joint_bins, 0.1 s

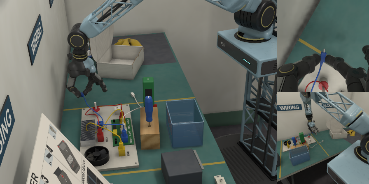R joints -20 55 -37 85 30 46 139, 841 -80 81, 6 -16 -99, -95 -31 -1, 8, tips 0 -17 176, 30 98 175, 0 14 178, -30 98 175. Torso joints 508. Base. Camera 1009 1406 893, -24 -84 -49, -95 30 -5

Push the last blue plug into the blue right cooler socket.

122 122 123 134 125 131 133 0 128 128 128 128 128 128 128 128 128 128 126 129 128 128 128 128
